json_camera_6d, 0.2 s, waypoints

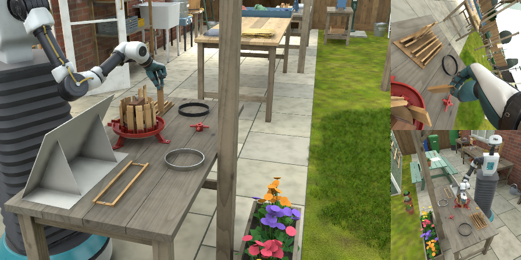R -166 -201 1813, 34 89 32, 26 -41 87, 2, tips 15 38 125, 24 54 126, 6 55 125, -10 41 58, -22 41 52. Base. Camera 1509, -1 -92 -40
{"arm": {"position": [-0.166, -0.201, 1.813], "rotation": [-0.904, 0.214, 0.370, 0.260, -0.411, 0.874], "gripper": 0.002, "thumb": [0.015, 0.038, 0.125], "index": [0.024, 0.054, 0.126], "middle": [0.006, 0.055, 0.125], "ring": [-0.010, 0.041, 0.058], "little": [-0.022, 0.041, 0.052]}, "base": [0.000, 0.000, 0.000]}

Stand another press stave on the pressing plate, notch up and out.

{"arm": {"position": [-0.162, -0.198, 1.799], "rotation": [-0.845, 0.158, 0.511, 0.424, -0.385, 0.820], "gripper": 0.000, "thumb": [0.016, 0.047, 0.121], "index": [0.023, 0.050, 0.125], "middle": [0.006, 0.051, 0.124], "ring": [-0.010, 0.042, 0.057], "little": [-0.021, 0.040, 0.053]}, "base": [0.000, 0.000, 0.000]}
